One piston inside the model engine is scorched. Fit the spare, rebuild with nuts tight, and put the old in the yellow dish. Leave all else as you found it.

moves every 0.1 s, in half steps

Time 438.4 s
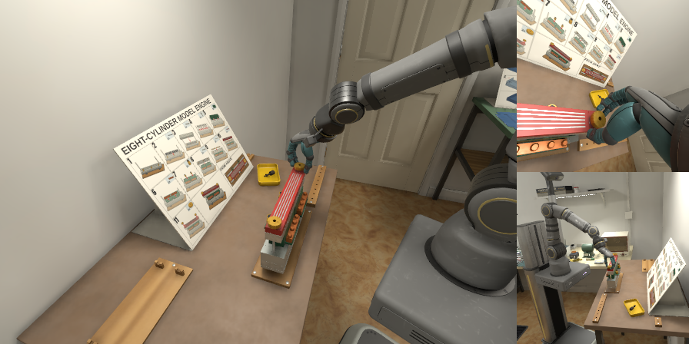C533 R528589394502600499443502582034t513516605i520562605m505563606e603506338

R499496506501416503500
R499496506502418504500
R500498507502418504500
R500498504501418503500
R498498503501414503500
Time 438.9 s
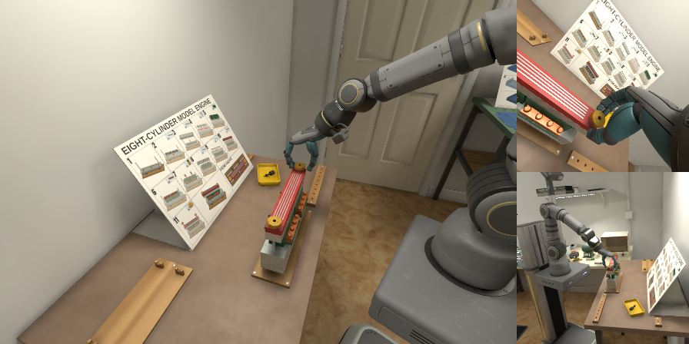C533 R528589395501600499411501546034t513516605i520562605m505563606e605506340

R496496502501398503500
R496496502501374503500
R496496502500352504500
R495496504500340504500
R498498503498334503500
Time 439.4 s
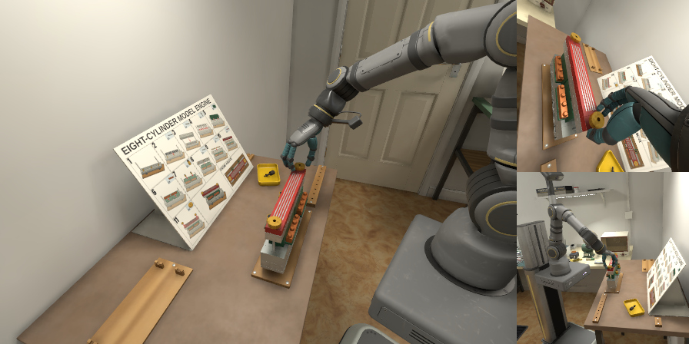C533 R528588395501600501410501457034t513516605i520562605m505563606e593508349

R499500502499332502500
R502502501497330501500
R502502501498330499500t500502500i500499500m500498500
R502502501497330498500t500506500i500495500m500494500
R503502502498332499500
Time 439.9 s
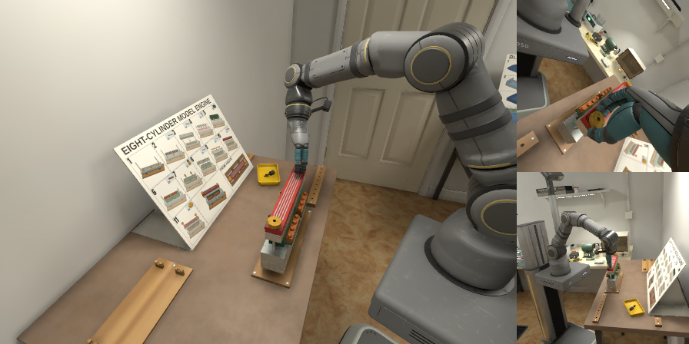C533 R527588395499600501500501400027t513520605i520559605m505559606e575520362

R502500501498368499500t500505500i500495500m500494500
R502500501499416497500t500504500i500499500m500499500
Rt500504499i499498500m500497499
Rt500510497i499495499m500495498
Rt501516495i499492498m500492497
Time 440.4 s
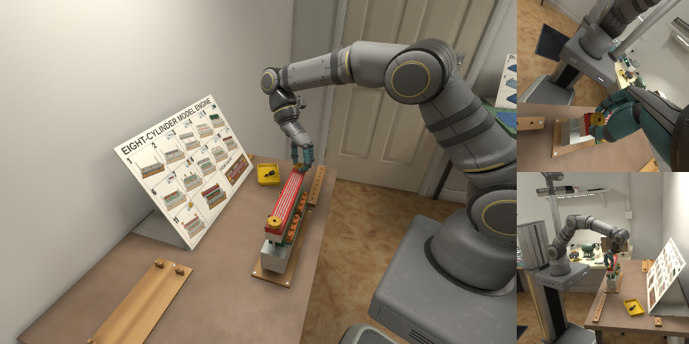C533 R528588395500600500546500411022t513523604i520557605m505557606e568525365

hold
Rt501516496i499492498m500491497
R502498501500536500500
R502498501500584500500e526476495
R502498501499628502500
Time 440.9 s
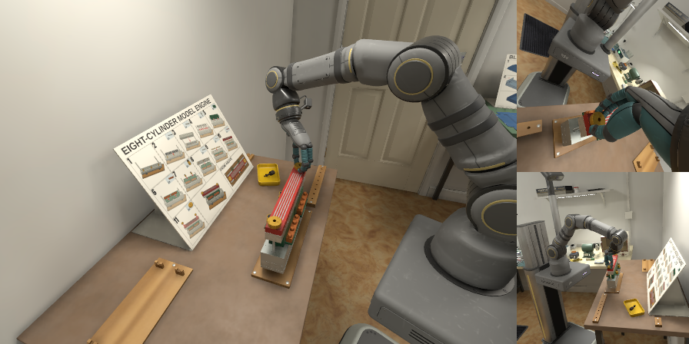C533 R528589395500600500525500403021t512523605i520556605m506557605e569524365

R501498503499654502500
R501498503499664502500
R499498502499668502500
R499498502499670502500
R499498502499670502500
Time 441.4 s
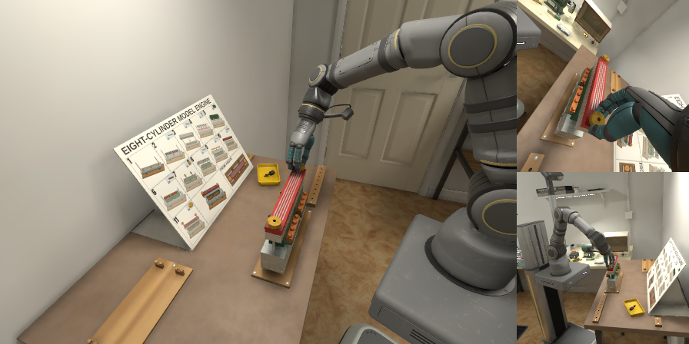C533 R528588395500600501427501432021t513523605i520556605m506556605e583513357

R501498503497670501500
R501498503497668501500
R501498503499650502500
R501498503501624503500
R501498503501602503500
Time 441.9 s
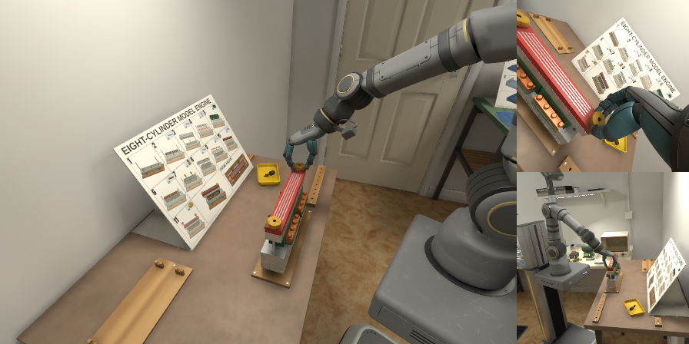C533 R528589394501600499403501525021t513523605i520556605m506557605e602506343

R501498503502590501500
R500498504502584501500
R498498503502582501500
R498498503502582501500
R498498503502582501500
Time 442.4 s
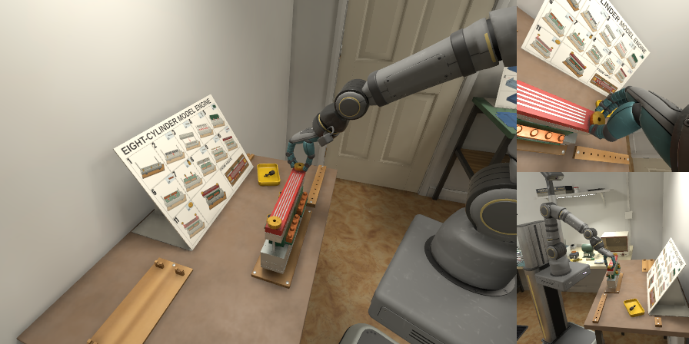C533 R528589394501600499431502573021t513523605i520557605m506557606e605506338

R500498504502594501500
R500498504502616501500
R499498506504636500500
R499498506504654500500
R500498504504664500500
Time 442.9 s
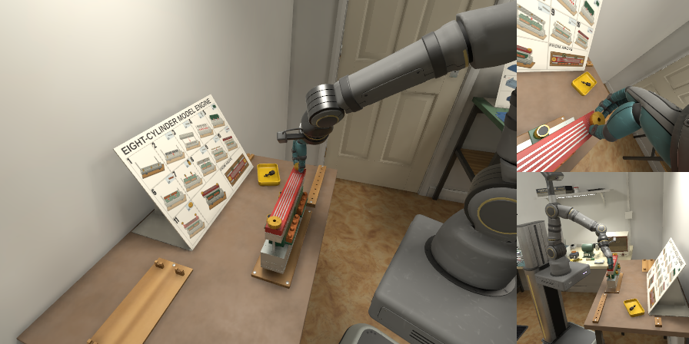C533 R528589394500600498494502600021t513523605i520556605m506556605e597507342

R501498505504668500500
R502498504503670499500
R502498504501670498500
R503498502499670497500
R502500501498670496500
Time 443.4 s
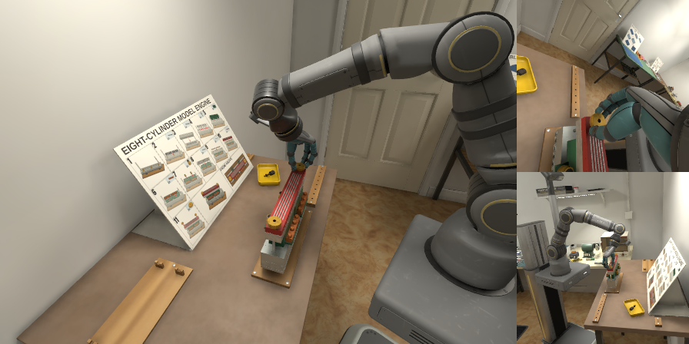C533 R527588395498600500587501549021t511522605i520555605m506556605e577515355

R502498501498652496500t502510497i499497499m500496498
R502498501498606496500t500502500i500499500m500499500
R502498501498560499500t500499500i500501500m500501500
Rt501499500i500502500m500501500
Rt501498500i500502500m500502500
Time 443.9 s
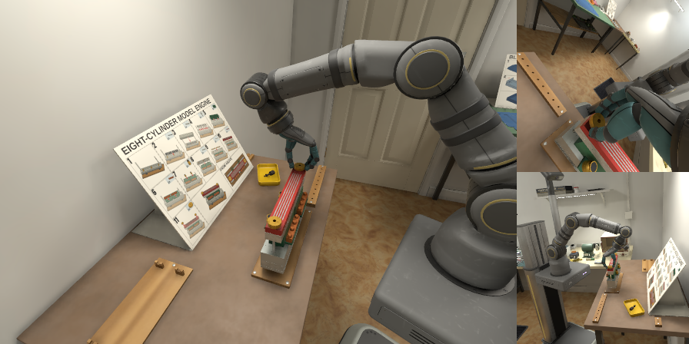C533 R528588395500600500598500482025t510520605i520557605m506558606e569523362

Rt501498500i500503500m500502500
Rt501494500i500505500m500505500
Rt501496500
Rt501498500i500503500
hold
R499500502500476500500
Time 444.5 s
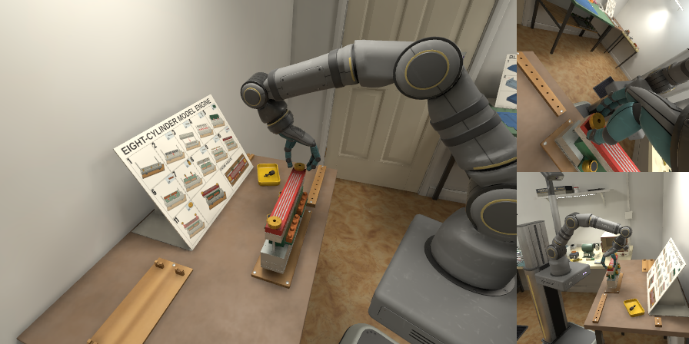C533 R528588395500600500598500482035t512515605i520562605m506563606e569523362

R499500502500430500500
R500500500500384500500
R500500500500352500500
R503498499500338500500
R502498501501332498500
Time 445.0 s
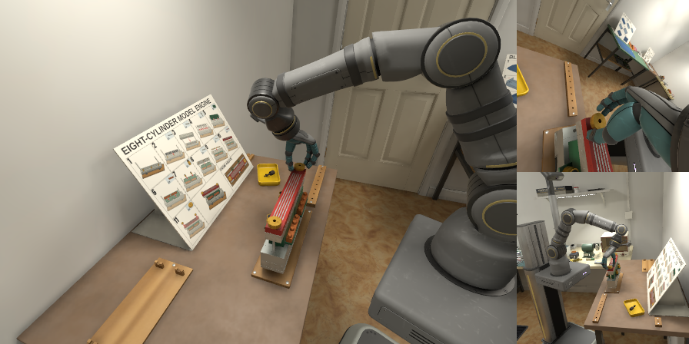C533 R527589395499600500593501538035t512515605i520562605m506563606e576516355

R500498500503330499500
R500498500503330499500
R501498498502334501500
R503498499500340500500
R504498498500352500500
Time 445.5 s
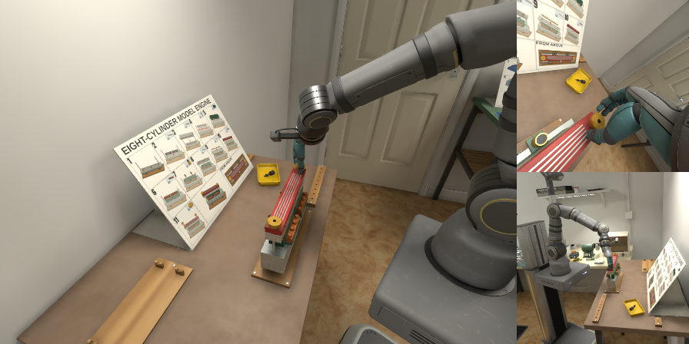C533 R527589395500600499496501600035t512515605i520562605m506563606e596507342

R502498501502372501500
R501496503502392504500
R500496504502408504500
R500496504501416503500
R499498506501418503500
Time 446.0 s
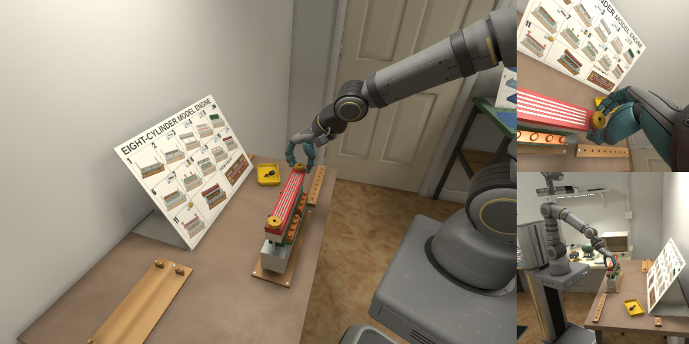C533 R528589394501600499433501574035t512515605i520562605m506563606e605506338

R499498506501418503500
R499498506501416503500
R498496503501414503500
R496496502501394503500
R496496502501372503500
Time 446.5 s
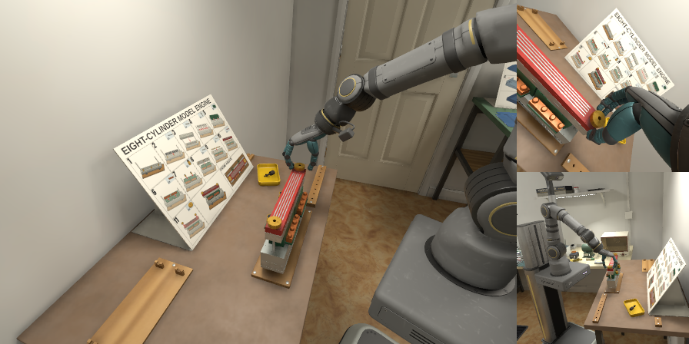C533 R528589395502600499402502522035t512515605i520562605m506563606e602506342

R495498504500352504500
R496498502500340504500
R499498502498332503500
R500500500498330503500
R502500501497330501500
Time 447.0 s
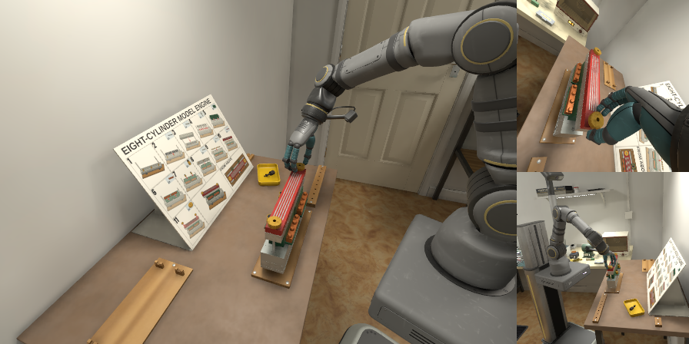C533 R527588395500600501431501428035t512515605i520562605m506563606e584512355

R502502501498330499500t501504499i500498500m500497499
R503502502498330499500t501508499i500495500m500494499
R503502502499334497500t501506500i500495500
R502500501498372496500t500504500i500495500m500495500
R499498502499422497500t500499500m499500500
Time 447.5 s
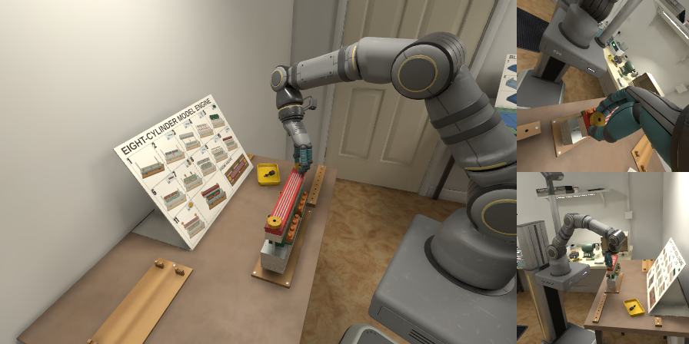C533 R528589395499600501524501403025t513521605i520558605m506558605e570524364

R499498502498464499500t500505498m500498499
Rt500511497i499495498m500496498
Rt500511497m500495498
Rt500510498i499494499
R502498501500504500500i499494499
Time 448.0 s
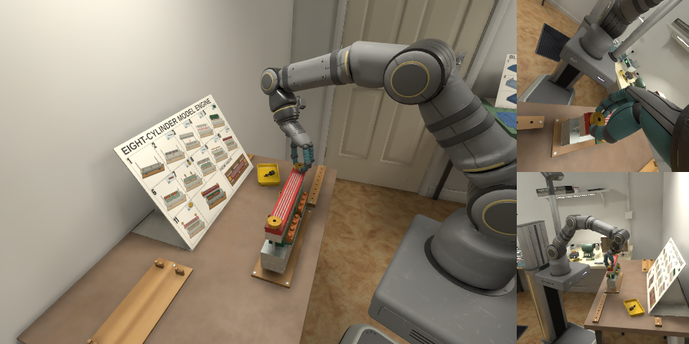C533 R527589395500600500547500411022t513523604i520557605m505557605e568525365

R502500501500540500500m500495499
R502500501500588500500e527476493
R502498501500632500500
R502498501500656500500
R499498502500666500500
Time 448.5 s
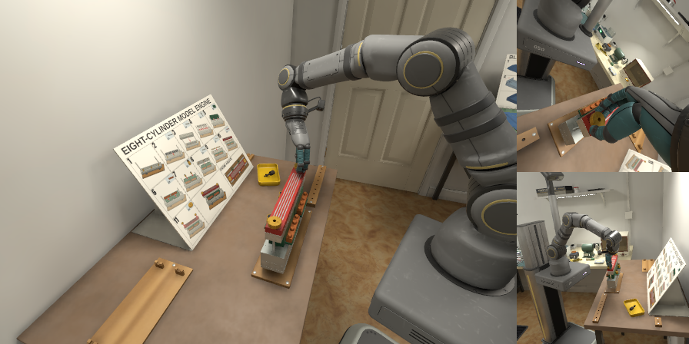C533 R528589395500600501493501400022t512523604i520557605m506557605e574520363

R499498502499668502500t502511497m500494498
R499498502499668502500t502513496i499493498
R501498503497668501500t502515496m499493498
R501498503497668501500t501515496m499494498
R501500503499666502500i499493498
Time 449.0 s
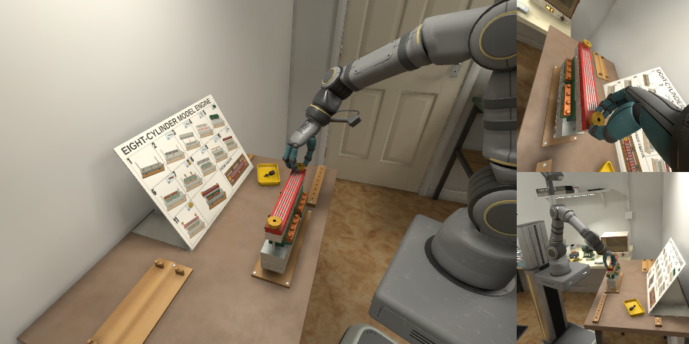C533 R528589395501600500407501462021t513522604i520556605m505556605e592509350

R501500503499648502500
R501498503501624503500
R501498503501602503500
R500498504502590501500
R498498503502584501500
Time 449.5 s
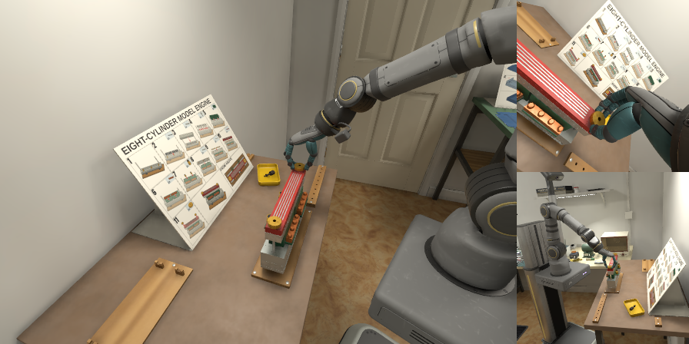C533 R528589394501600499410501543021t513524604i521557605m505557605e605506340

R498498503502582501500
R498498503501582503500
R498498503501584503500t501511497m500494498
R500498504502596501500
R499498506502618501500t501512497
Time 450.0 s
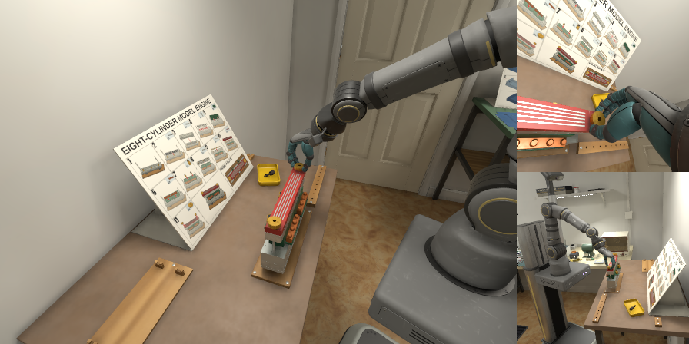C533 R528589394501600498446502584021t513524604i521557605m505557605e603506338

R499498506504638500500t502513496i498492498m500492498
R499498506504654500500
R500498504504664500500m500493498
R500498504503668499500t501515496m500494498
R501498503503670499500
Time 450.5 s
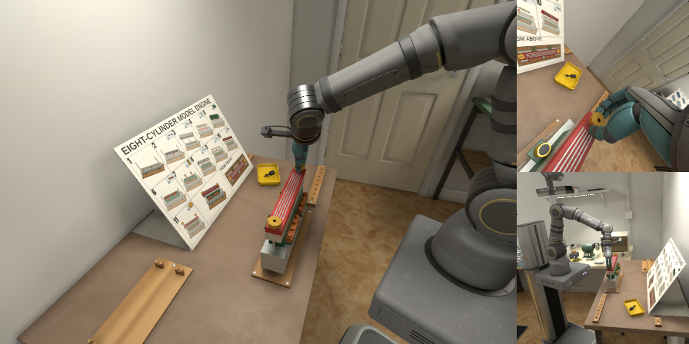C533 R527589395499600499539501592021t512522604i520555605m506556605e588509348

R501498503501670498500
R502500501499670497500t504517495i499495499
R502500501499670497500
R502498501499646497500t502509498i500497499m500497499
R502498501499600497500t499500500i500499500m500499500
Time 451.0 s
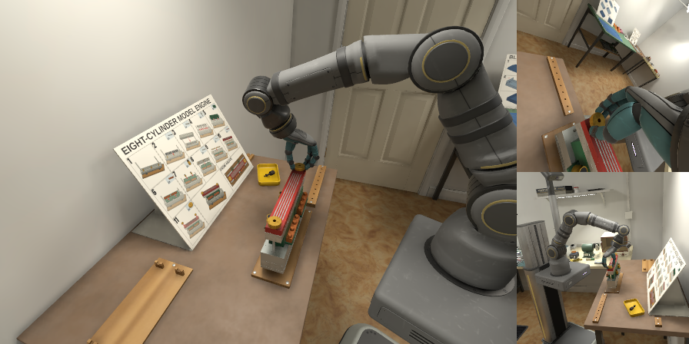C533 R528589395499600501600501506022t511522604i520556605m506557605e571521360

R502498501498554499500t499499500i500500499m500501500
Rt500498500i500501500m500501500
Rt501498500i500502500m500502500
Rt501498500i500503500m500502500
Rt501496500i500505500m500504500
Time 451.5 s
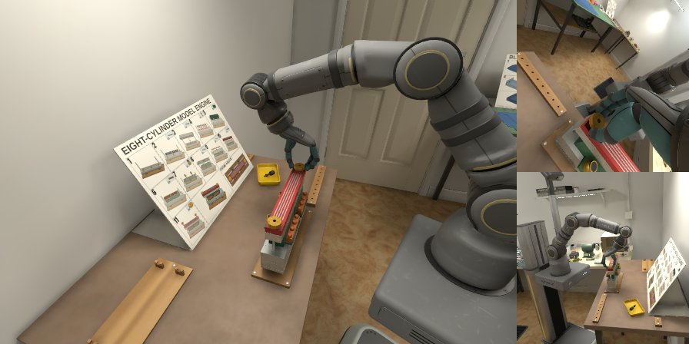C533 R528588395500600500598500483027t510519604i520558605m506559605e569523362

Rt502497500
hold
R499500502500478500500
R501500503500432500500i500501500
R500500500500386500500
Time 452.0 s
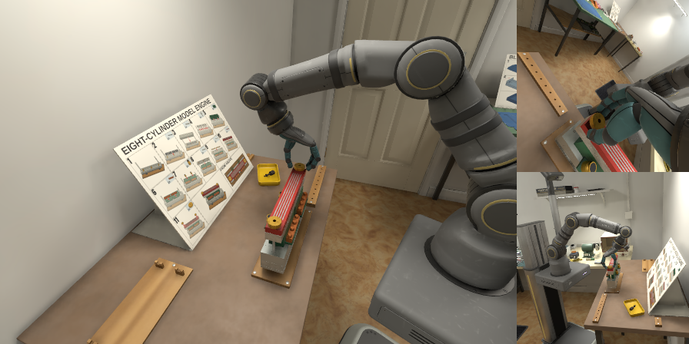C533 R528589395500600500600500492034t512516604i520562605m506562605e569522361

R500500500500352500500e561444452
R500498500500338500500
R500498500501332498500
R502498501503332499500
R501498498503330499500
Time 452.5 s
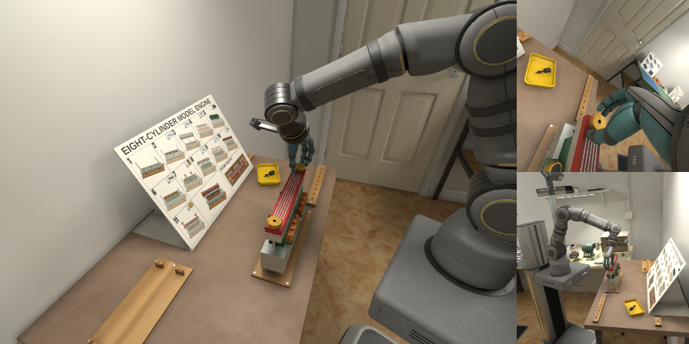C533 R527589395499600499567501574034t512516604i520563605m506562605e583511351

R503498499502334501500
R503498499500340500500
R503500499500350500500
R502498501502372501500
R501496503502394504500
